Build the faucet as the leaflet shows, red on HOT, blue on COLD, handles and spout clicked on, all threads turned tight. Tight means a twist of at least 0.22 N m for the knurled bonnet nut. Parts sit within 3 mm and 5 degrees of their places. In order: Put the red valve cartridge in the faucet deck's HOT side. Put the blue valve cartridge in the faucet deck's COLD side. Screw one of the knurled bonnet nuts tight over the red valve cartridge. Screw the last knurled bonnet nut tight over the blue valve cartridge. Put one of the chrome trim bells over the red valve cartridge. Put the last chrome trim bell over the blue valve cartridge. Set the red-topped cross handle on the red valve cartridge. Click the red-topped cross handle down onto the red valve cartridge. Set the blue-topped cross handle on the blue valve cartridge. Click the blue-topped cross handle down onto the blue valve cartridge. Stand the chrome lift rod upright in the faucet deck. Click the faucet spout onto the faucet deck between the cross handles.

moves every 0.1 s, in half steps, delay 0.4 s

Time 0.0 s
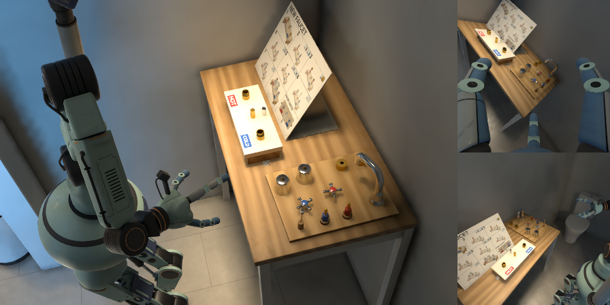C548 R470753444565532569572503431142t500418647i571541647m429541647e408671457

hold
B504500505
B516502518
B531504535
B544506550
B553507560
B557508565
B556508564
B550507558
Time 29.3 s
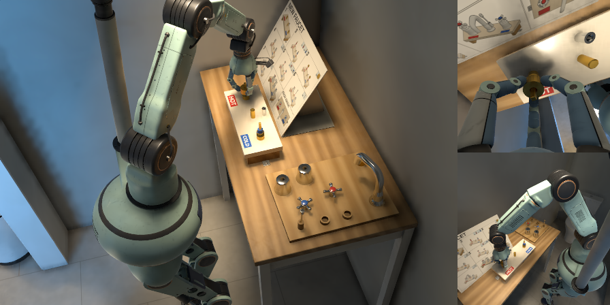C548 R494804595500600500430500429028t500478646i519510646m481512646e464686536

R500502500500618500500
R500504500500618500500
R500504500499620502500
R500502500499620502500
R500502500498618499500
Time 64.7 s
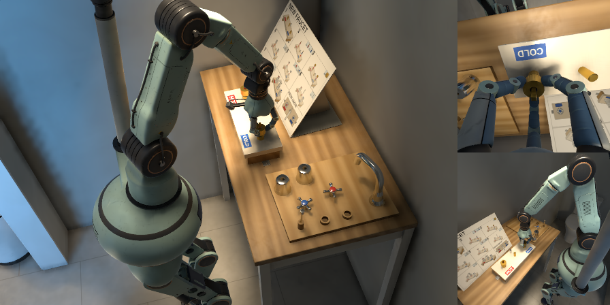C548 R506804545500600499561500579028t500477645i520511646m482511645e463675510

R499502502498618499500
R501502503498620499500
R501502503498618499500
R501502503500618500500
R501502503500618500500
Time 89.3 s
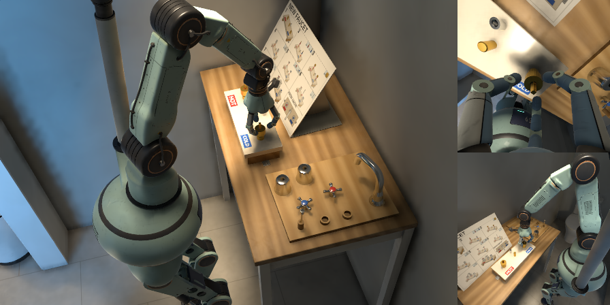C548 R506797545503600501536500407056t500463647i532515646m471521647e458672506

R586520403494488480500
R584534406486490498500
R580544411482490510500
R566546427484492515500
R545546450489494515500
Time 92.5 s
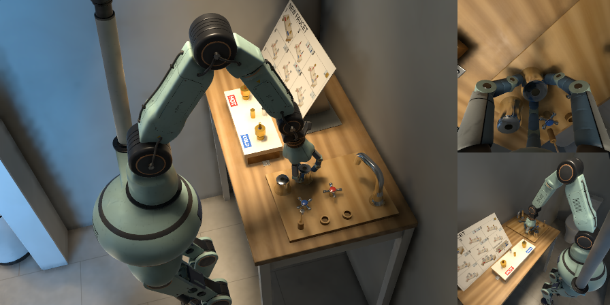C548 R538817509520598503555492417041t500472647i525514647m475515647e480682499

R485444528499492502500
R473436554499482502500
R462436573499476502500
R458442584499474502500
R455450589501474503500
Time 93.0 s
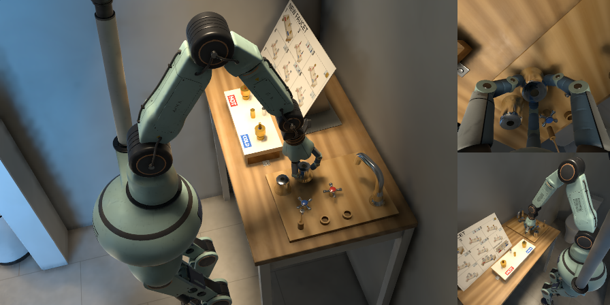C548 R537812510519598503556492418039t500473646i523513646m476514646e475678499

R456454592501472503500
R455456594499470502500
R453460595499470502500
R452464597501470503500
R454466598501470503500
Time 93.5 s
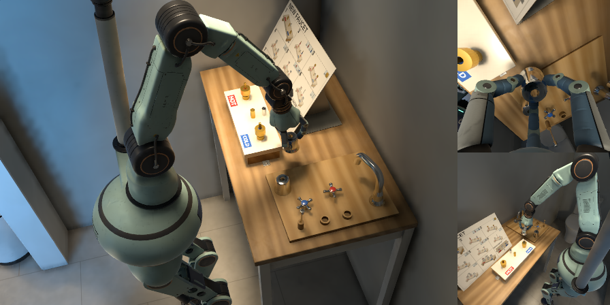C548 R526796532517598507573492433038t500473646i523513646m476514646e460672502

R453468599502470501500
R450472600502470501500
R450476600502470501500
R452480601504468502500
R453488599504468502500
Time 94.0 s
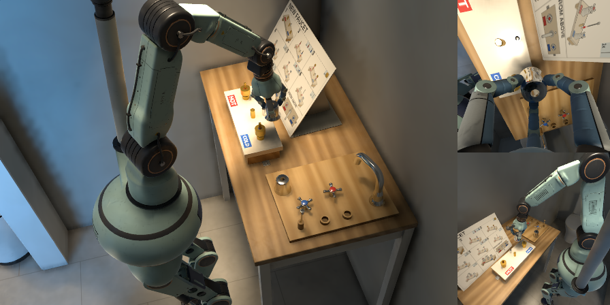C548 R513786558514599510589492456038t500473646i523513646m476514646e454670505

R454498598502470501500
R459512580502476501500
R473526554502484501500
R487526529502490501500i485491494m516490493
R495512511
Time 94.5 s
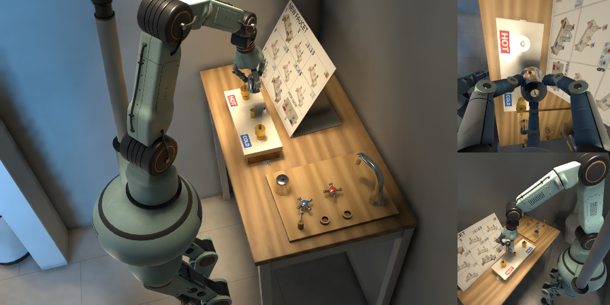C548 R500780585510598514598492483038t500473646i523513646m476514646e454673515

hold
hold
hold
R499506502
R497514501497500501500
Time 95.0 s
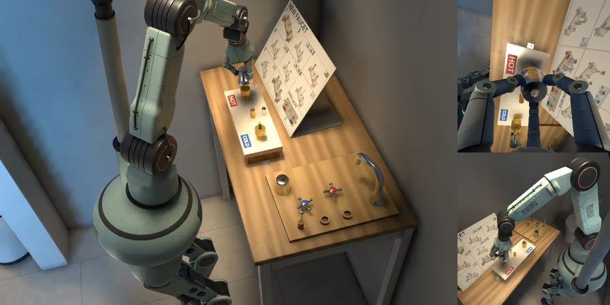C548 R495785595508598516600492494038t500473646i523513646m476514646e455675521

R497528501
R500540500
R500546500
R500550500
R500552500
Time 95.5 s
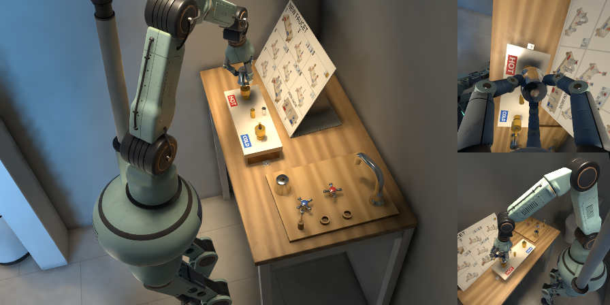C548 R494787595508599515600493494038t500473646i523513646m476514646e456676523

R500548500
R500540500
R500532500
R500516500m516489493
hold
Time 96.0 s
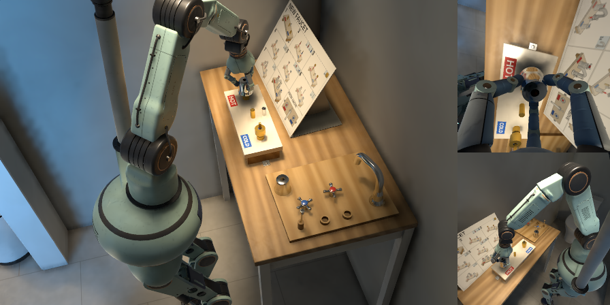C548 R494800595508599515600493494038t500473646i523513646m476514646e460681529

R500502500
hold
R500502500498500499500t500510497i489494496m512492495
R500500500t500503499i496498499m504497499
Rt500499500i501501500m499501500
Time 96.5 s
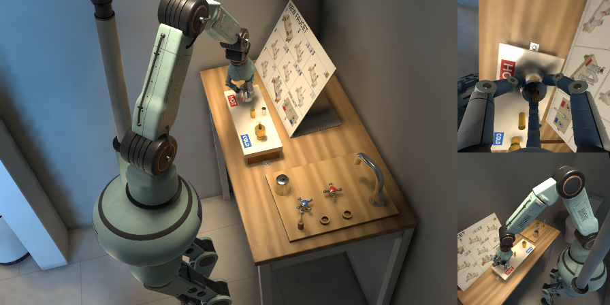C548 R494806595508599515600493494038t500473646i523513646m476514646e462682531

R500498500t500497500i503501500m497502500
R500492500t500495500i504502500m496502500
R500472500t500491500i508505500m493504500
R499452497t500493500i507504500
R501438494503502499500t500496500i505503500m496502500
R505434485503506497500
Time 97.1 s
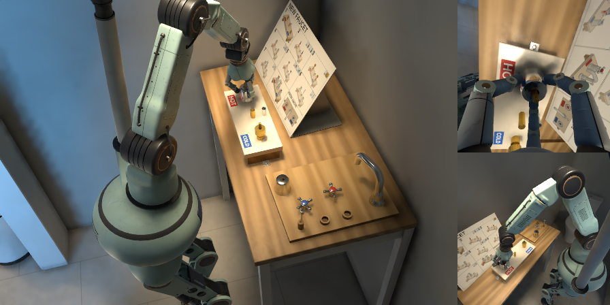C548 R494805595508599514600492494044t500470646i525514646m474515647e461682531

R514446449511518496500
R522460413517530492500
R528474385519538491500
R531488374518542490500
R532500372511544494500
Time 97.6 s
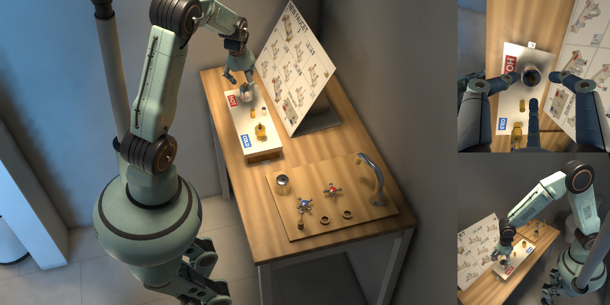C548 R495791593510598516599491490058t500463646i532519647m468518647e456675519

R533506374505544498500
R535510375503542499500
R535514373502544501500
R533520374498544504500
R535524373498544505500
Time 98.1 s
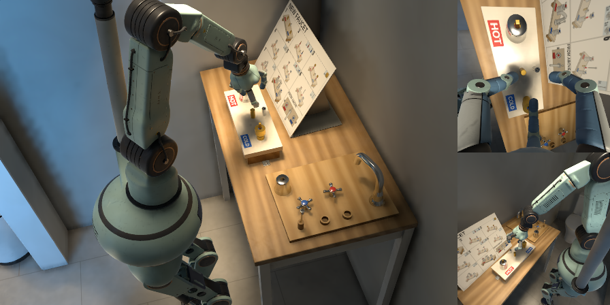C548 R503787561525594525588489453058t500463646i532519647m468518647e446667498

R536528376496544509500
R536534376492542514500
R535544384491540520500
R532550396492536523500
R524550427494526519500
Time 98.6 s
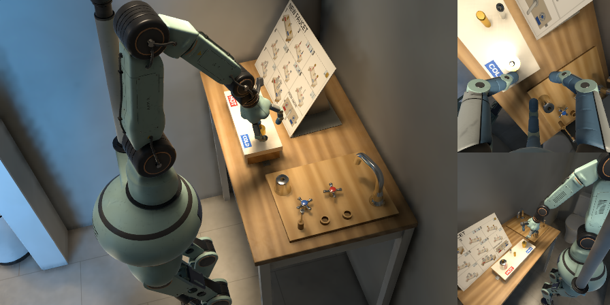C548 R513791527530594515562493422058t500463646i532519647m468518647e444666493

R515546458497514512500
R506528481498506505500
R501510494
hold
hold
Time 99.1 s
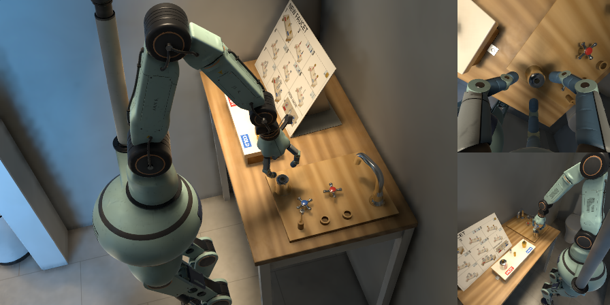C548 R520804501516599503537497407058t500463646i532519647m468518647e461671494

R502510501500506500500
R503520499500512500500
R501534498
R500542500
R499540502
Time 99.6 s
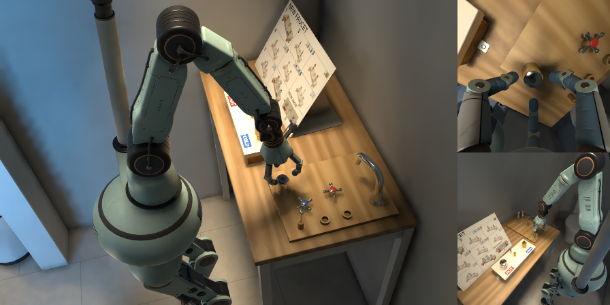C548 R520806499515599502535497406058t500463646i532519647m468518647e463672494

R500532500
R498518499
hold
hold
hold
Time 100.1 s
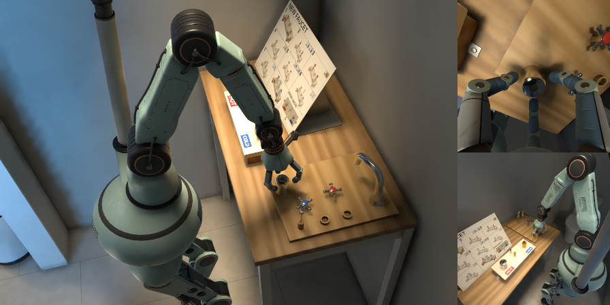C548 R520816499515599501530497405058t500463646i532519647m468518647e473676495

Rt500505500i496498500m505498500
hold
Ri496498500
Rt500505500i496498500m504497500
Rt500505500i496498500m504497500
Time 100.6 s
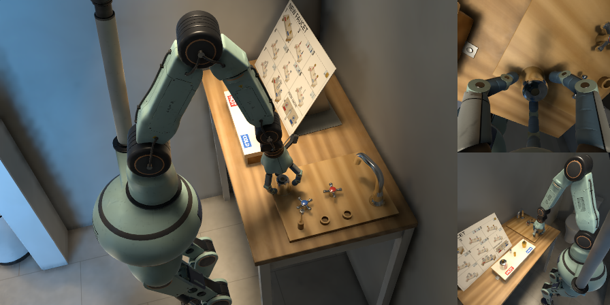C548 R520817499515599501530497405057t500464646i532518647m468518647e473677495

Ri496498500m504497500
Rt500505500i496498500m504497500
Rt500499500i496497500m501500500
Rt500504499i494497498m506497498
Rt500509497i488493495m512493495
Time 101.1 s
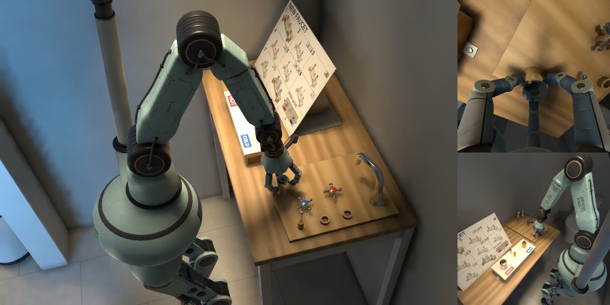C548 R520817499515599501530497405042t500472647i526515647m475514647e473677495

R501496503t500514495i484491493m518490492
R499478508500498500500
R494454519500492500500
R485436544500484500500
R478428567499474502500
R474430582499468502500m516491492
R471432592501466503500
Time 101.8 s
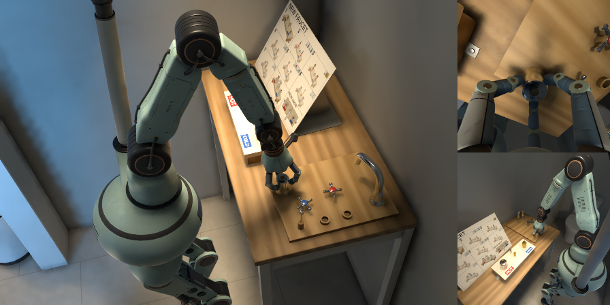C548 R520814500515599502532497405038t500473646i524514646m477513646e468674495

R470436596501464503500
R470440596501462503500
R468448595501464503500
R469458592502466501500
R478478573502472501500
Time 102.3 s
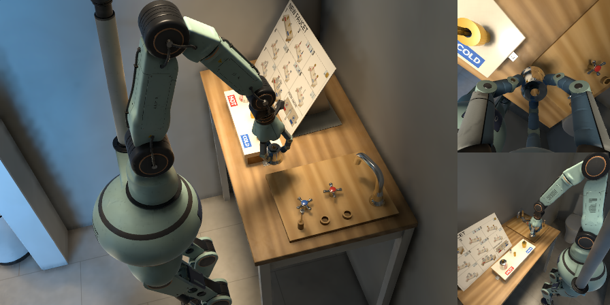C548 R513795521513599504555496417038t500473646i524514646m477513646e450668496

R485498548502480501500
R493506525
hold
R499500502
hold
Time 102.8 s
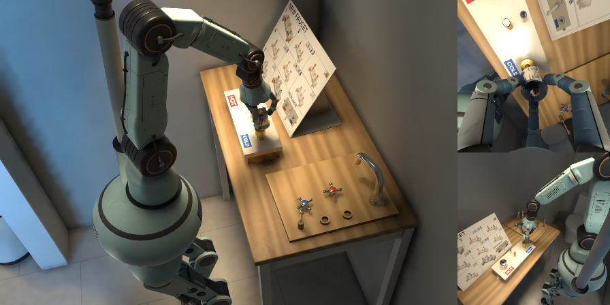C548 R506785543511599508577496437038t500473646i524514646m477513646e446667497

R500500500i484492493m515491493
R501506498501498503500
R501514498500498504500
R501526498
R500538500
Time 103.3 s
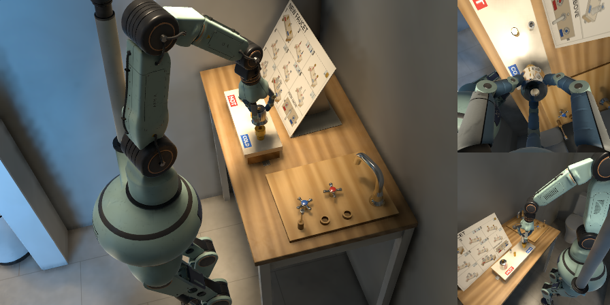C548 R505785545511599509579497439038t500473646i524514646m477513646e447667497

R500546500
R500550500
R500550500
R500550500
R500542500
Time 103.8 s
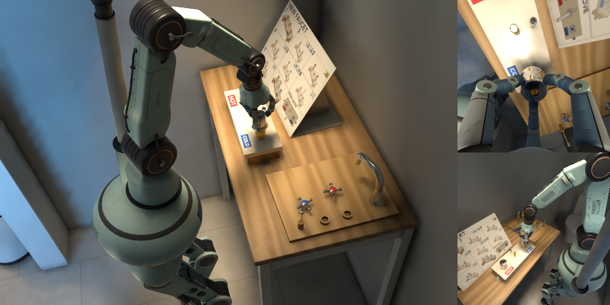C548 R505793545509599509580498439038t500473646i524514646m477513646e452669501

R500530500
R498514499
R498504499
hold
hold
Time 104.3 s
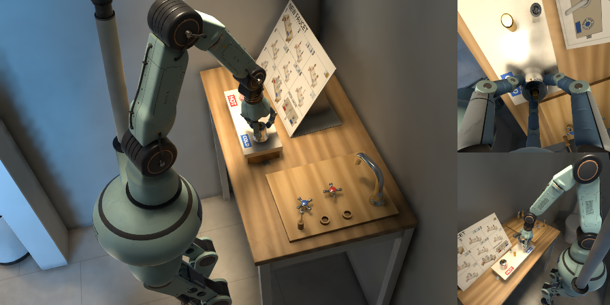C548 R505806545509599509580498439038t500473646i524514646m477513646e460673507

Rt500506498i492496497m508495497
R500500500t500501500i499500500m501500500
R500498500t500498500i502501500m498501500
R500494500t500496500i503502500m497502500
R500476500t500492500i506503500m493504500
R500458500i506503500
R501444498i504502500
R507440494502502496500m498501500
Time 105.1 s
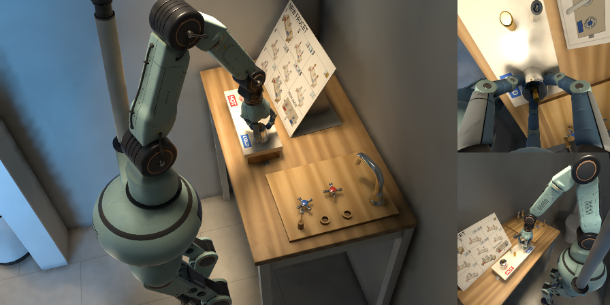C548 R505806545509599509580498439042t500471647i526515646m475514647e460673507

R525452474507502485500
R545468450512502475500
R565484430510502467500
R577498418504502467500
R582508416497504477500
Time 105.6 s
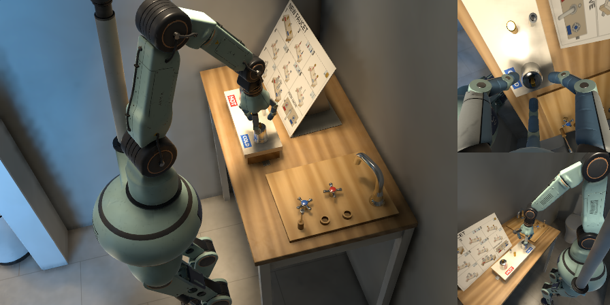C548 R506793544512599510579497439056t500464647i531518646m469518647e450668499

R585516415492504488500
R585524414490504493500
R585528414487504499500
R585536414488504512500
R584544417488502527500
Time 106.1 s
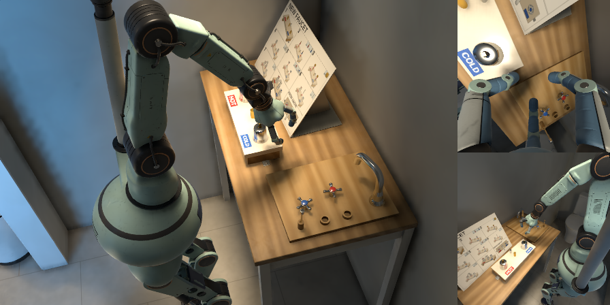C548 R526791524535593514575481437056t500464647i531518646m469518647e451668495

R577552427489502539500
R567558438490502546500
R545556459494500537500
R522546479497500521500
R506526492499500508500
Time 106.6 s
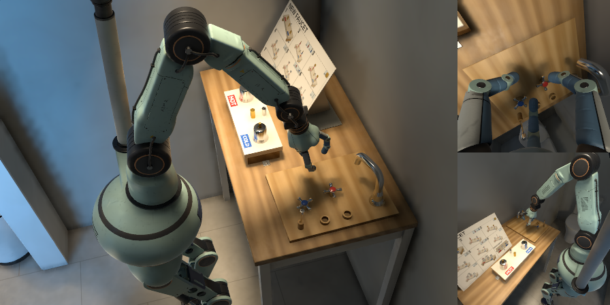C548 R548800501523597504576484437056t500464647i531518646m469518647e477679494

R501508498
hold
hold
Rt500506500i495498500m505497500
R500502500t500512500i490495500m511494500
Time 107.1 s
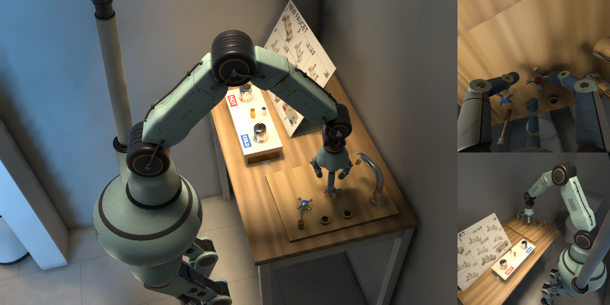C548 R556811493499600500578501437056t500464647i531518646m469518647e492690492

R500504500500502500500t500512500i490494500
R500506500t500502499i498499499m503499499
Rt500506498i492495498m508496497
R500504500t500502499i498499499m503499499
R500506500t500508498i492495497m509495497
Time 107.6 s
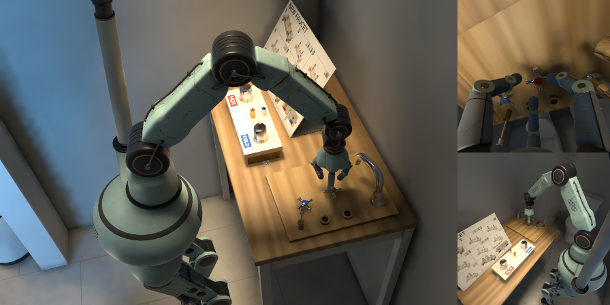C548 R556812493500600500577500437038t500474647i524514646m476513647e492690492

R500506500t500510497i489493495m512493495
R500504500t500511496i487492494m513492494
R500506500t500497501i503502502m497501502
R500516500t500492504i508505505m490506505
R500528500
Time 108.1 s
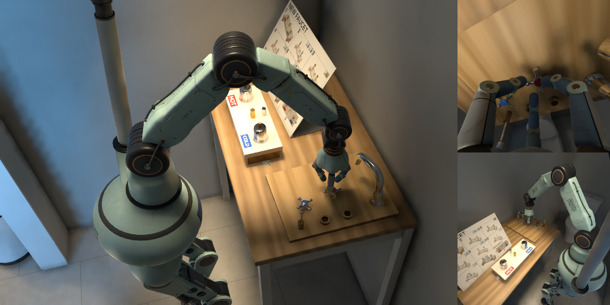C548 R556813493500600500577500436020t500481644i516509643m485509643e493691492

R500530500m494504503
R500524500
R500512500
hold
hold
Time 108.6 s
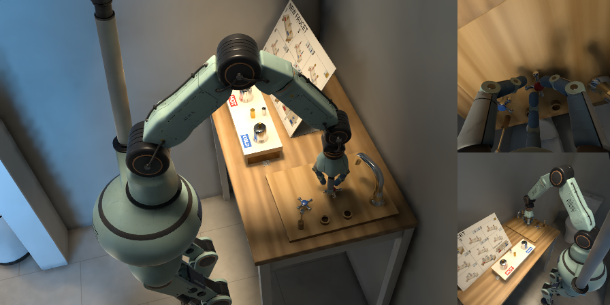C548 R556818493500600500577501436028t500478647i519511646m481511646e495693492

Rt500506500i496498501m505497500
hold
Rt500506500i496498500
Rt500506499i499499499m500500499
Rt500506500i499500499
Rt500505500
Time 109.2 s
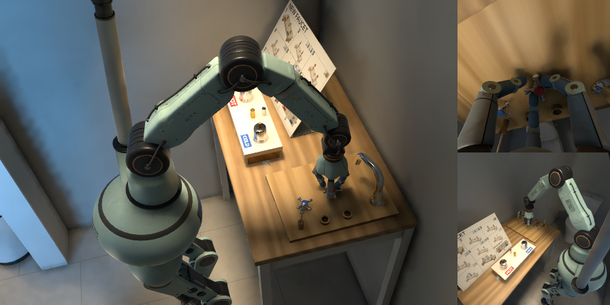C548 R556820493500600500577500436026t500480647i518511647m481511647e496694492

Rt500505500m501500500
Rt500505500m501500500
Rt500505500
Rt500505500
Rt500502498i496498498m504498498
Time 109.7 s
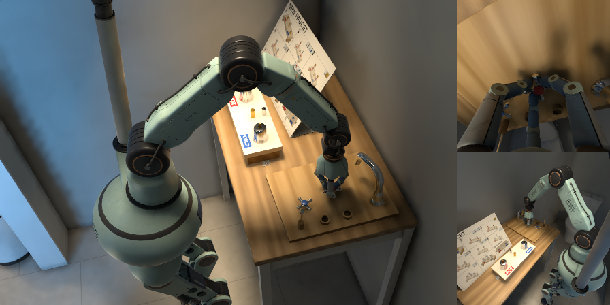C548 R556820493500600500577500436019t500489647i518510647m481510647e496694493

Rt500504497i491495496m509495496
Rt500506495i487493494m513493494
Rm512494495
R498486504498498499500i489495495m511495495
R492462512498494499500
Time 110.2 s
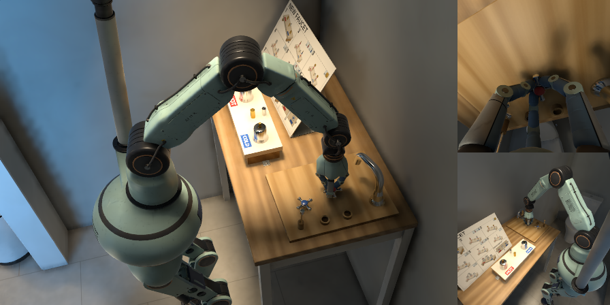C548 R556820493500600500577500436014t500494646i517509646m482510646e496694492

R479444532500484500500
R462438560503472499500
R450440581503462499500
R444448589503456499500
R441454592503454499500
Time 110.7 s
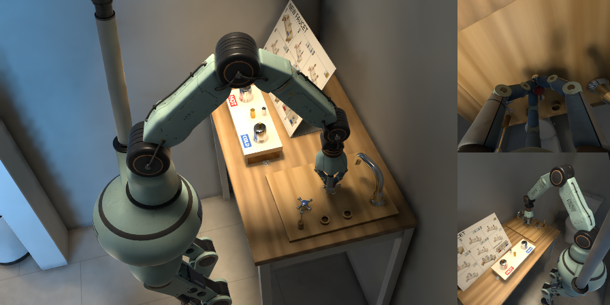C548 R554813496500600500581500441012t500495645i516508646m483509646e491690494

R440458594503454499500
R439462595500454500500
R439464595500454500500
R441466596503452499500t500504498i488496495
R440468598503452499500
